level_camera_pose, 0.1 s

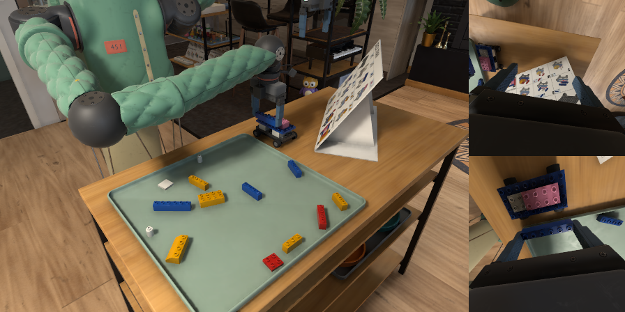R 90 453 907, -1 100 0, 64 1 -77, 95. L 283 258 1202, 0 100 0, 82 0 57, 110. Base. Camera 558, -2 55 83, 100 3 0
R522613477499600500564501423095 L571565551500600500582500557110 B500500500

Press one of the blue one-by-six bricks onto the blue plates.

R525612482500600500564500423085
